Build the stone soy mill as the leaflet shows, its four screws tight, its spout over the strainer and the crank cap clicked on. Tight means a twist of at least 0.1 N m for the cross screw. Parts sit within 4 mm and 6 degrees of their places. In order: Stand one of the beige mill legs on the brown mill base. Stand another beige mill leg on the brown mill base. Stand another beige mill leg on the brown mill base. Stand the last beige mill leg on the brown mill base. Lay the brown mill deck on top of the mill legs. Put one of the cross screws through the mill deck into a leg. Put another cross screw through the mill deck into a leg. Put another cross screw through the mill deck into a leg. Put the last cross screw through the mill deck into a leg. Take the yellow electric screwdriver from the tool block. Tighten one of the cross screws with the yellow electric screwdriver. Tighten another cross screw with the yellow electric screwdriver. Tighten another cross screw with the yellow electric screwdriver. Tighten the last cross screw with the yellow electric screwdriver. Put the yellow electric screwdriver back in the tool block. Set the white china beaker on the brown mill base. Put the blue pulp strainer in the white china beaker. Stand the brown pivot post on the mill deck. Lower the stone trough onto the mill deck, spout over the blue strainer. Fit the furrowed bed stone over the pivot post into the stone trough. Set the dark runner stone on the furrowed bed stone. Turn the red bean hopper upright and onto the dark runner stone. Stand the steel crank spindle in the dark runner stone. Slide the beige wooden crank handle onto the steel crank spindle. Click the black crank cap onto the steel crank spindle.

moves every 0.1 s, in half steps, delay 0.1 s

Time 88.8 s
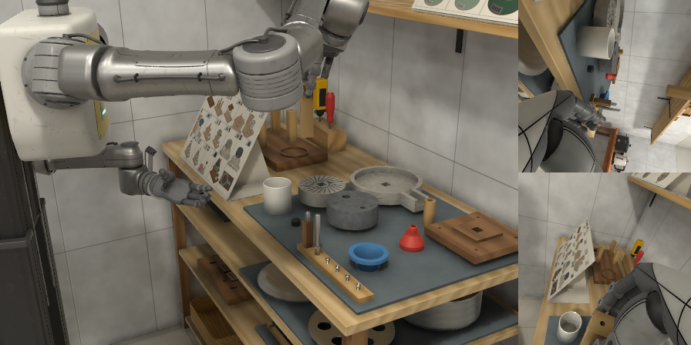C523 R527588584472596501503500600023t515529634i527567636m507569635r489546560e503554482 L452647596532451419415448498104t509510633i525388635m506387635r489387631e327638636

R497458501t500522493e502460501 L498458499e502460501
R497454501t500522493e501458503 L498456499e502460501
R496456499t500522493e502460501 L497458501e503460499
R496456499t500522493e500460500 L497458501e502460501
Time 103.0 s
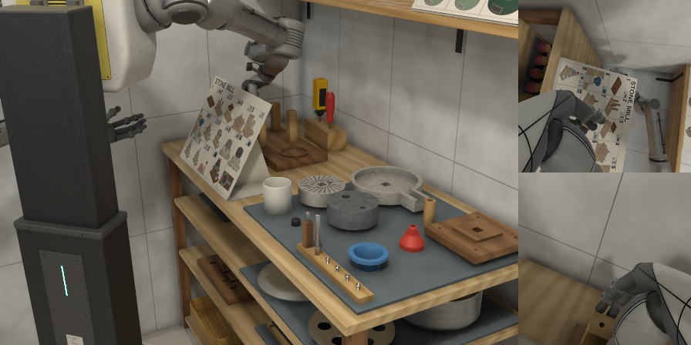C523 R486652762475596488460502592044t513519634i526579636m507580635r489544566e518574664 L405625669587451492463448423104t509510633i525388635m506387635r489387631e313615576

R530432459503508499500t499497500i499505500m500505500e566456455
R551452436504514500500t499492500i500509500m500509500r500500502
R566474419504516500500t498490500i500511500m500510500
R575494410503518499500t498489500i500511500m500511500
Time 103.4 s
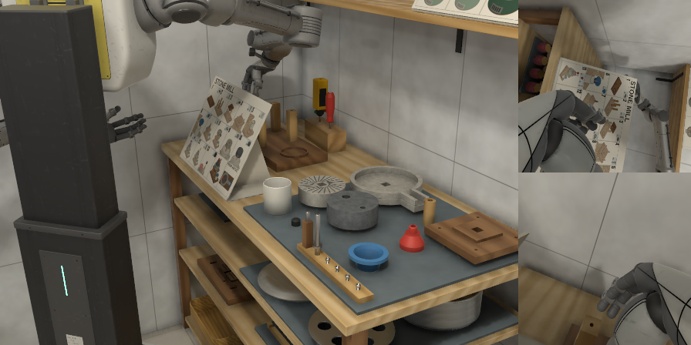C523 R494638753476597492467500594054t513515634i525586636m507586636r489543571e535565649 L404625669587450492463448423104t509510633i525388635m506387635r489387631e313615577

R577500411503518499500t498489500i500511500m500511500
R575504410503518499500
R574506412501520498500
R572508411500520500500e537482411
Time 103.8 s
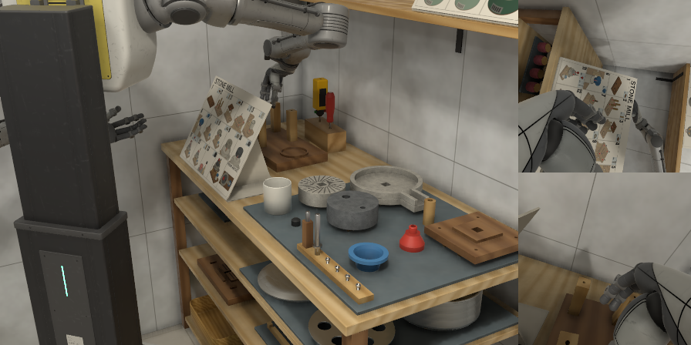C523 R509638737476597497478498598077t511504634i526597636m507597636r489543571e545563632 L405625669587451492463448423104t509510633i525388635m506387635r489387631e313615577

R575510410501520498500
R574510412501518498500
R572510411501518498500
R572510411501520498500t500501500
